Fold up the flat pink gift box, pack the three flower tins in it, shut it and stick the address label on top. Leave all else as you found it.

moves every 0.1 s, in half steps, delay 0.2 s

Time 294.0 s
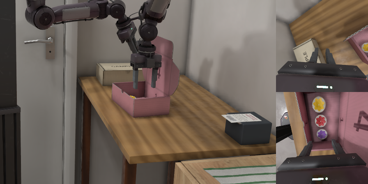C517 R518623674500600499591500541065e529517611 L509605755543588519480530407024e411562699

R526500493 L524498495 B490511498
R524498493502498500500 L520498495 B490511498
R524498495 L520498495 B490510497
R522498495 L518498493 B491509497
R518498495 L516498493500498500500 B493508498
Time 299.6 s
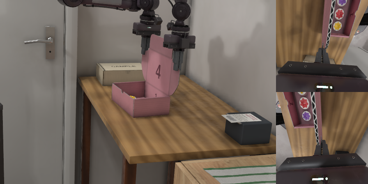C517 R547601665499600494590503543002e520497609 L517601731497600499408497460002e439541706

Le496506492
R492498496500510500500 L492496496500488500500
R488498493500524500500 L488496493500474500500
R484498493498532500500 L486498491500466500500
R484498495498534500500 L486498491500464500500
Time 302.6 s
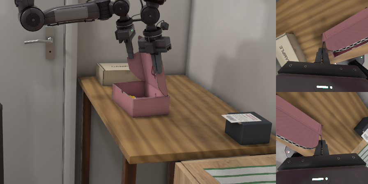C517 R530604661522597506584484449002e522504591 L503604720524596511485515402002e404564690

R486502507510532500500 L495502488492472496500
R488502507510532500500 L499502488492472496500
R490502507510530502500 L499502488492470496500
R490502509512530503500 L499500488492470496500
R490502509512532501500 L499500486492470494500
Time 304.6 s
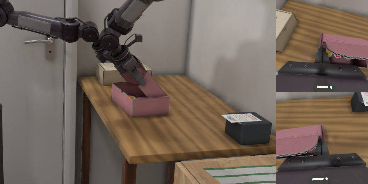C517 R516615663559577525537502407002e518518591 L496615710562574527543498410002e372562699

hold
hold
hold
L496496498
L484480493
L468462492500502500500
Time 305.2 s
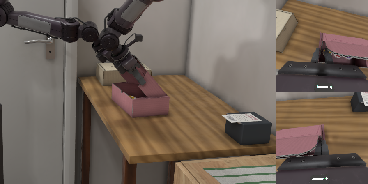C517 R516615663559577525537502407002e518518591 L496615710562574527543498410018e372562699

L459446514
L462434538500502504482
L486420533498502508500
R498500500 L512412509498502510500
L534430468497502512500
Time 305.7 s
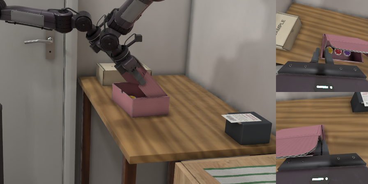C517 R516615662559577525537502407002e518518591 L488604713561574526542498409018e364559701

L547456434497502512500
L552480416498502510500
L544496418500502506500
L513512443500500504500
R498498498502500500516 L483520473
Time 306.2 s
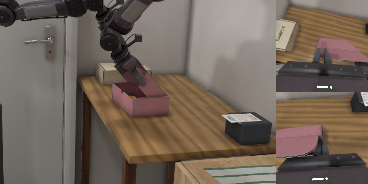C517 R516615663559577525537502407002e518518591 L497588703554581523540500408004e380561705

L481514487
R496498500 L490504496
hold
hold
hold
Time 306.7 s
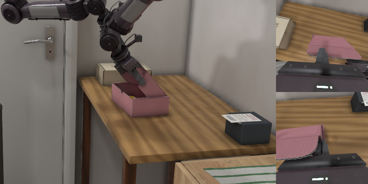C517 R516615662559577525537502407009e519518591 L497591695552582523540500408000e385559711

R496494498
R482478491 L496498498
R475464479
R497474448498500504500
R530490423493500512500
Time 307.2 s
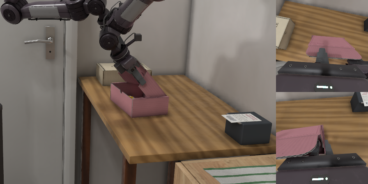C517 R515613662559577525537502407018e519518590 L498592695552582523540500408000e384560711

R561496435491500518500
R580496466491498520500
R586498510491498522500e506466498
R580502548489498521540
R560508575489498521540
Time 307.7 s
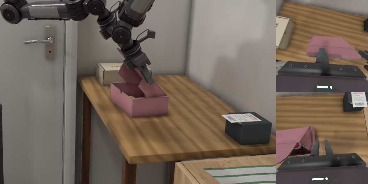C517 R525610648549584521537501407018e521507575 L498591695552582523540500408000e384560711

R540514588489500521540
R523518595489500521540
R509522597489498519540
R501528594493498514540
R498540586498500508534
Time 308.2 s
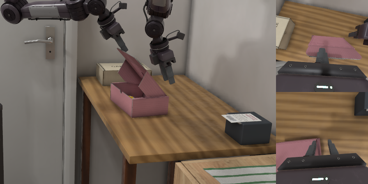C517 R541613668530595512538500408046e521508595 L498592695552582523540500408000e384559711

R489560566
R482576541
R485566517
R492544500
R496526492
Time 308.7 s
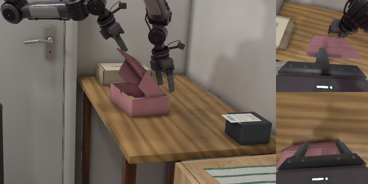C517 R540628689522597509539500408092e508519621 L498592695552582523540500408000e384559711

R494514492 L498496496
L494478494
L486462493
L480476491
L478498491
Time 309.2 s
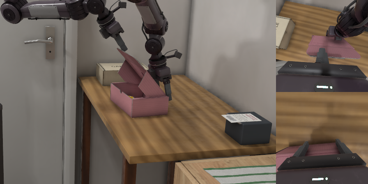C517 R538635689523597509539500408092e504524624 L497590695552582523540500408000e384559712

L486504493
hold
hold
hold
hold
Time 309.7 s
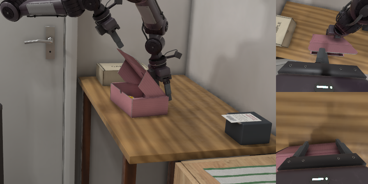C517 R538635689522597509539500408092e504524624 L493587693552582523540500408000e383557715

L500500498
L502502498
hold
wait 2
L494510496
L490522496
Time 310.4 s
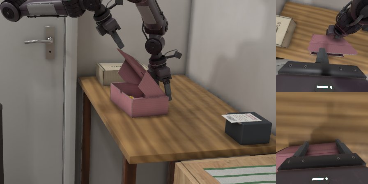C517 R538635689522597509539500408092e504524624 L494588694552582523540500408000e383558714

L488524495
L488522493
L488524493500498500500
L488528493
L490534494
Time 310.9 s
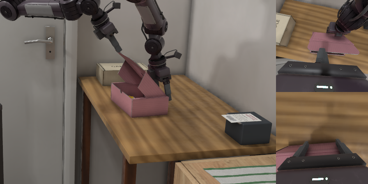C517 R538635689523597509539500408092e504524624 L491592693552582523540500408000e381557716

L492538494
L496544496
L502548498
L512548503e502506490
L516546505
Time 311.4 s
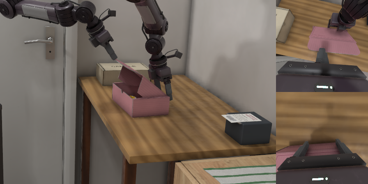C517 R539634689524597510538500407092e504524624 L487600691552582523541500409000e379555718

L512528503
L504510498
hold
hold
hold
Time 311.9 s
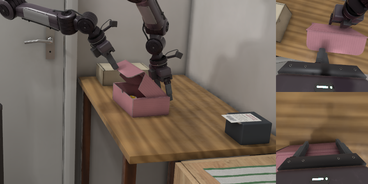C517 R539635689523597510538501407092e504524624 L489609692552582523541500409000e380556716

R496508496498500500500 L514510505500504498500
R498512498498502498500 L524522509500506500500
R500516498500502496500 L526526509498504506500
R500518498500500496500 L524524509495502512500
R502520498502498492500 L516528507495500514500
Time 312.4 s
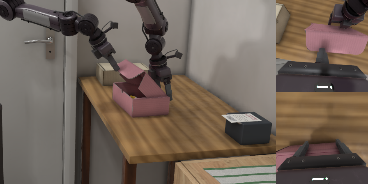C517 R539635689524597510537500407092e503524625 L491611693553582522539500408000e380557714

R504522498502498490500 L510534502493500516500
R504526496502500490500 L506536500493500514500
R500518498502498490500 L502530500495500512500
R498512498502498490500 L500524500498500510500
R498510498503498488500 L500522498498500508500
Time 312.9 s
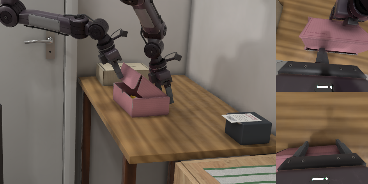C517 R541638690529595512536501407092e502526625 L495620694542589517538500407000e383562703

R500512498503498488500 L500522498498500506500
R502514498503500488500 L498520500498500504500
R504512498503500484500 L500512500
R506510500505498480500 L500502498
R508508500505498480500 L494496496
